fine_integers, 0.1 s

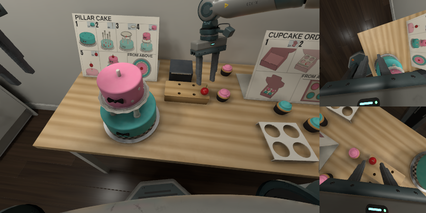R 561 -244 115, -33 -9 -94, -26 97 0, 56. L 434 330 299, 0 0 -100, 94 -34 0, 34. Camera 128 -5 540, 58 -5 -81, -8 -100 0
56057,-24419,11498,3637,-27721,657,5582,43382,33010,29885,25678,18029,11,3439

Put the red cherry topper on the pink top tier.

55348,-24636,8842,3633,-27719,655,5582,43407,32985,29883,25686,18035,24,3439
